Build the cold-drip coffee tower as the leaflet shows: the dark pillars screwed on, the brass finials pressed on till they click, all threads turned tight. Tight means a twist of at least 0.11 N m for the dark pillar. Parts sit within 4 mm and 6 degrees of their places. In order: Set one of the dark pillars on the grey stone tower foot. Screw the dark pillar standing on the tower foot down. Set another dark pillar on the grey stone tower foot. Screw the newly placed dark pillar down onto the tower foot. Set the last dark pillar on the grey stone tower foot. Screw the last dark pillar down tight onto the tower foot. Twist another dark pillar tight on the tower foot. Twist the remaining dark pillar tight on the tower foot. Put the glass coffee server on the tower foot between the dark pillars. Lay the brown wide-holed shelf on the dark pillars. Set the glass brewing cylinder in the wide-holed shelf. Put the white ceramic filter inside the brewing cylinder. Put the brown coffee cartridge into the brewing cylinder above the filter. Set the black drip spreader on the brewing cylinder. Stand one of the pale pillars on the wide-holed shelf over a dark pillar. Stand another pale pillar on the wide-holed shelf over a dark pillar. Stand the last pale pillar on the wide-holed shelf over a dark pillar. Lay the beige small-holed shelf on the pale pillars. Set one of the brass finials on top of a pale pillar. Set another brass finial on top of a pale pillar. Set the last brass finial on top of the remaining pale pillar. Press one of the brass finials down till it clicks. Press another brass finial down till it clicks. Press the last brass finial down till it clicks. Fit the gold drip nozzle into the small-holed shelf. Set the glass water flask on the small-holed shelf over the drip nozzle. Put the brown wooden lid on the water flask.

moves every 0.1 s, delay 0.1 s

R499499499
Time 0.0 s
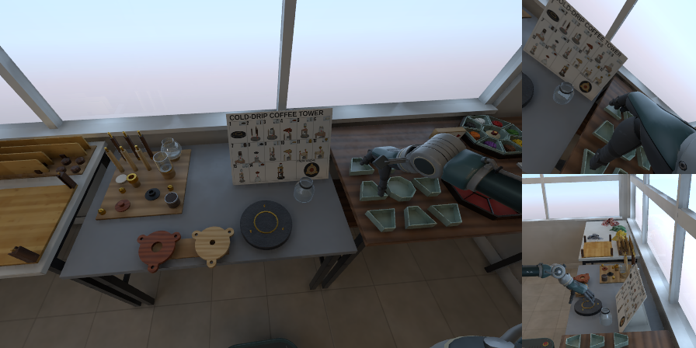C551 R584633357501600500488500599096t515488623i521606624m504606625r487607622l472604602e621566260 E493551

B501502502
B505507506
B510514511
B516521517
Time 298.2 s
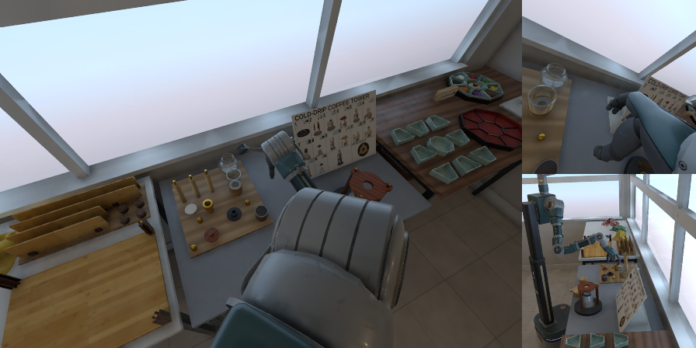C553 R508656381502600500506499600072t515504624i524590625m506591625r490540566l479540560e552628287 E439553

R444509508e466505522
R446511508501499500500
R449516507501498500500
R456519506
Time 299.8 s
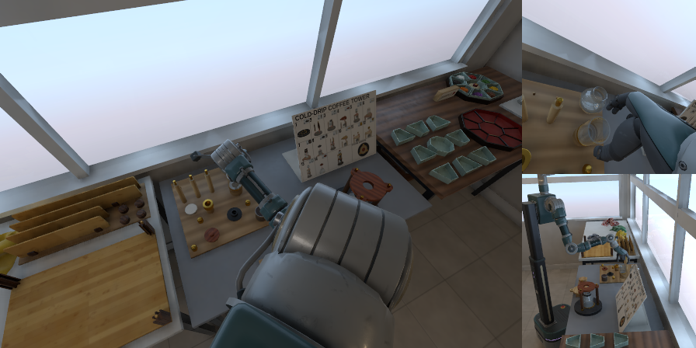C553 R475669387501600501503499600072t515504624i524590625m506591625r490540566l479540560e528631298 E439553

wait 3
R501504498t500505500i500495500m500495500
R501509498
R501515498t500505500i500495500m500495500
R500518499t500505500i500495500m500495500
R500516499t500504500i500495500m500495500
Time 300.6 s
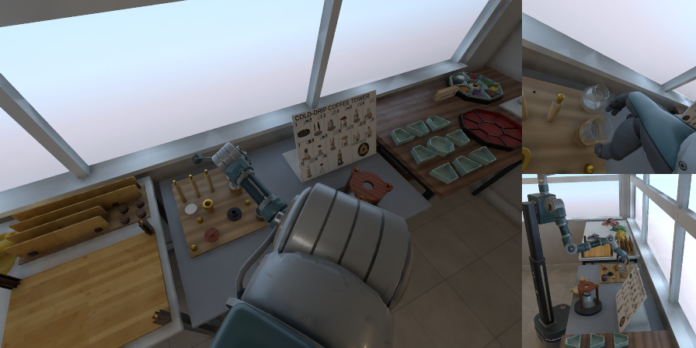C553 R475673387501600501503499600063t515508624i524586625m506586625r490540566l479540560e527632297 E439553

R500511499t500504500i500495500m500495500
R500506499t500504500i500495500m500495500
R501502498t500499500i500499500m500495500
Rt500504500i500499500m500498500
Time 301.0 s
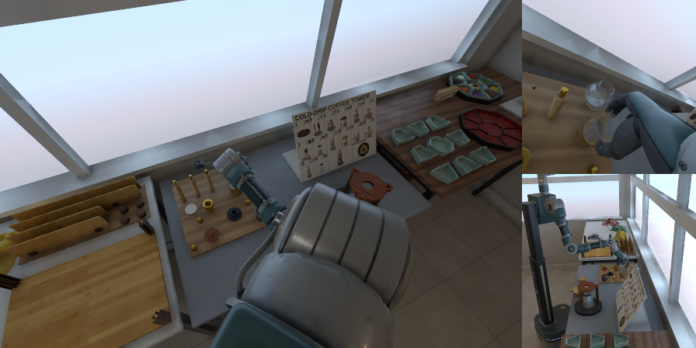C553 R475678387501600502503498600054t515511624i524581625m506581626r490540566l479540560e527632296 E439553

Rt501512499i500495500m500496499r500501498l500500498
Rt501520498i499491499m500493498r500500497
Rt501521497i499490499m500491498l501500497
Rt501522497i499489499m500489498r500500497
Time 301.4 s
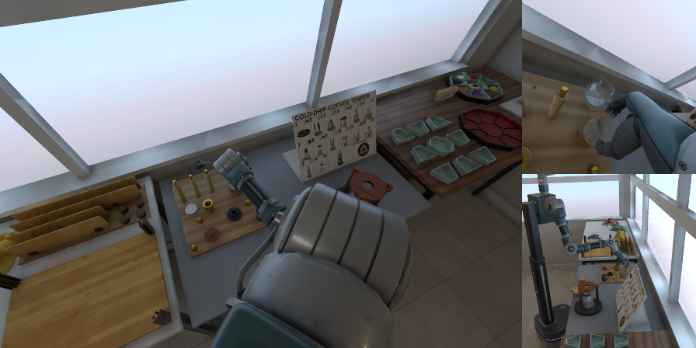C553 R475678387501600502503498600052t515513624i524580626m506580625r490540564l479540558e527632296 E439553

Rr500500497l501501498
Rr500500497l500500498
Ri499489498r500500497l500500498
R500498499
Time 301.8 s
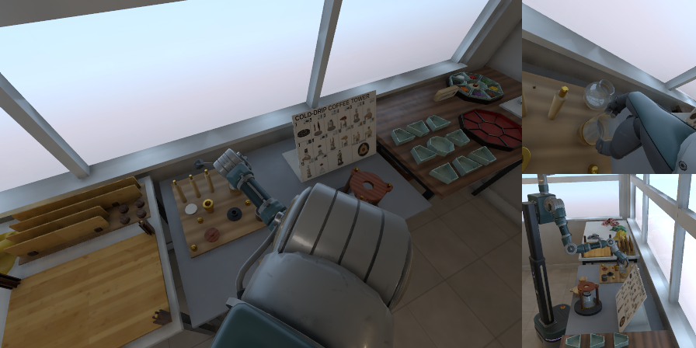C553 R475678387501600501503498600051t515513625i524579626m506580625r490540561l479540555e527632296 E439553

R500490499r500501497l500501498
R500480499
R503465498
R509455497r499501498l500501498e511496508
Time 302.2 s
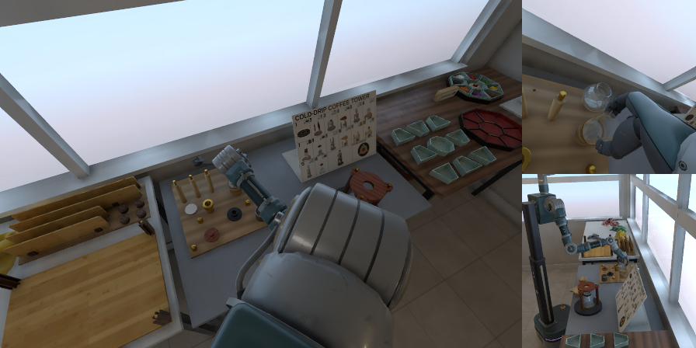C553 R475673386501600501503499600051t515513625i524579625m506580625r490541558l479541553e527632296 E439553

R524456495
R540465493
R550472491r500502499
R552476490
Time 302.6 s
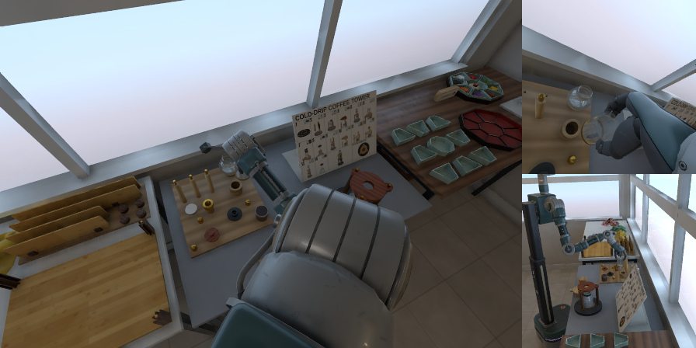C553 R487657384501600502503498600051t515513625i524579625m506580625r490541556l478542551e536630297 E439553

R553478490
R553479490
R554481490
R554482490
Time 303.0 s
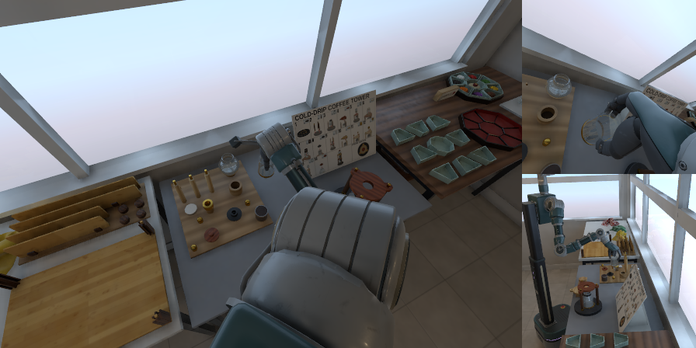C553 R512647380501600502503498600051t515513625i524579625m506579625r490543556l478542551e554626288 E439553

R554482490e532486482
R554482490e531485482
R554483490e528485481
R554483490
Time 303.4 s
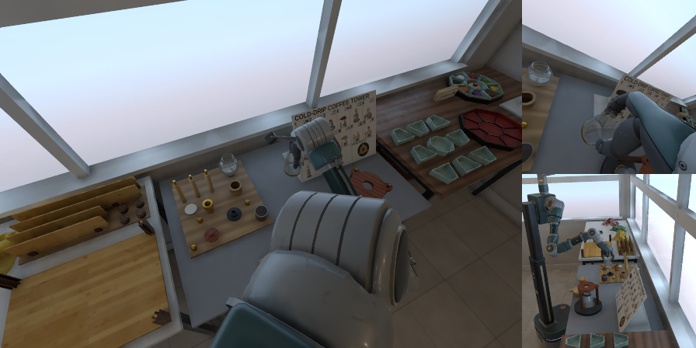C553 R534639376501600501503499600051t515513625i524579625m506579625r490543556l478542551e566621280 E439553

R554484490
R554485490
R554485490
R554486490
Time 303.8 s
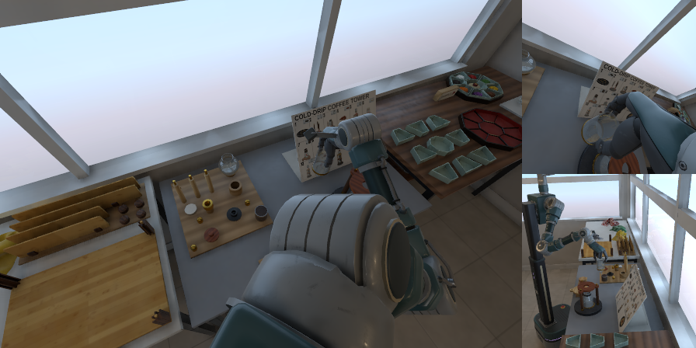C553 R555634373501600501503499600051t515513625i524579625m506580625r490543556l478542551e573616273 E439553

R554488490
R554490490
R555494489
R553499490
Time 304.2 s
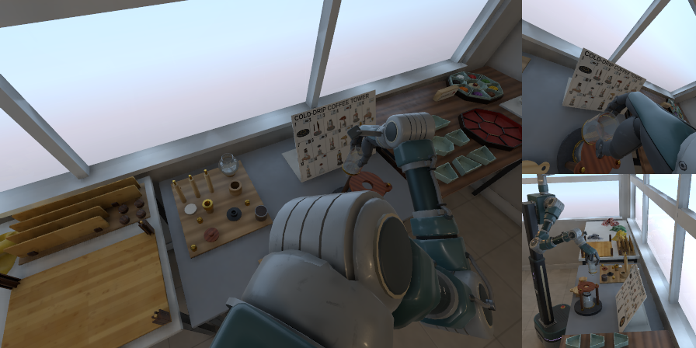C553 R578629369501600501503499600051t515513625i524579625m506580625r490543556l478542551e580610266 E439553

R542514492
R527528494
R512531496
R502524498
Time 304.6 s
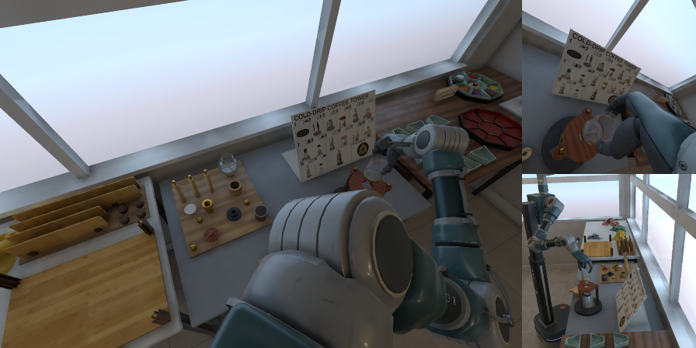C553 R594637366501600501503499600051t515513625i524579625m506580625r490543556l478542551e581607262 E439553

R498512500
R498504499
hold
hold
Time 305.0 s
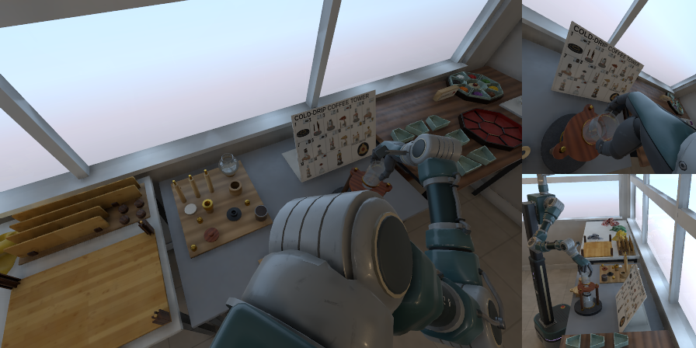C553 R595642365501600501503499600051t515513625i524579625m506580625r490543556l478542551e579609261 E439553

hold
hold
R498499501
R497499501
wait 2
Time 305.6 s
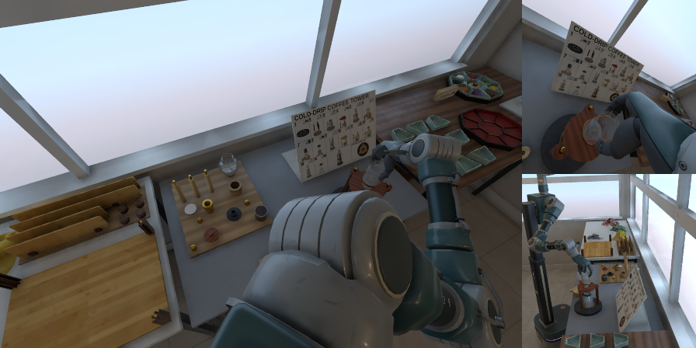C553 R594642366501600501503499600051t515513625i524579625m506580625r490543556l478542551e579609261 E439553

hold
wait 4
R498501499500500499500
R498503499
R497503499500500498500
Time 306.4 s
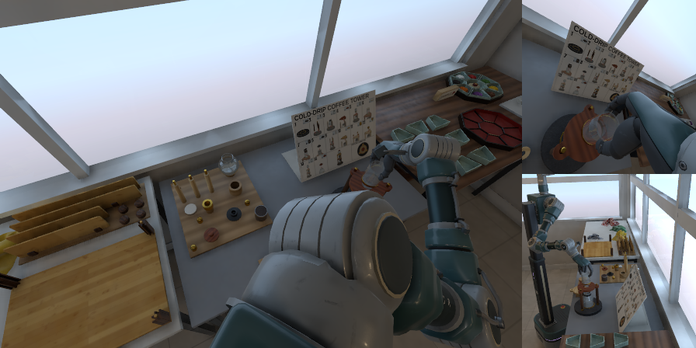C553 R594642366502600501503499600051t515513625i524579625m506580625r490543556l478542551e579609261 E439553

R498503499
R498503499
R499504499
R498504499
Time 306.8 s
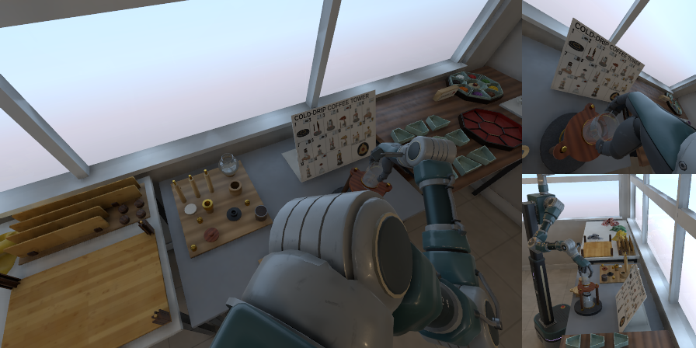C553 R594644366503600501503499600051t515513625i524579625m506580625r490543556l478542551e579610261 E439553

R498504500
R499504500
R499504500
R499504500
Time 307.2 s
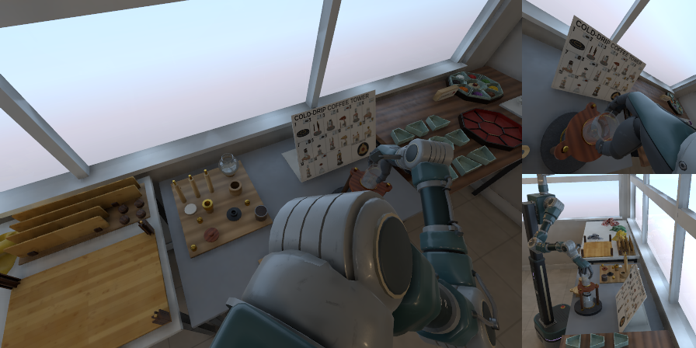C553 R594646366503600501503499600051t515513625i524579625m506580625r490543556l478542551e578611261 E439553

R498503500
R498503500
R498503499
R499499500
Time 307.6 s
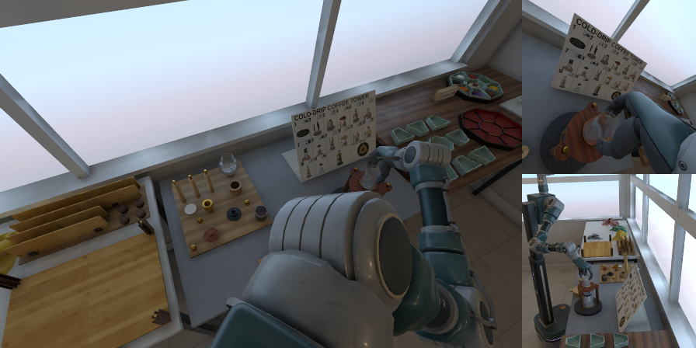C553 R594647366503600501503499600051t515513625i524579625m506580625r490543556l478542551e578611261 E439553

R499499499
hold
hold
hold
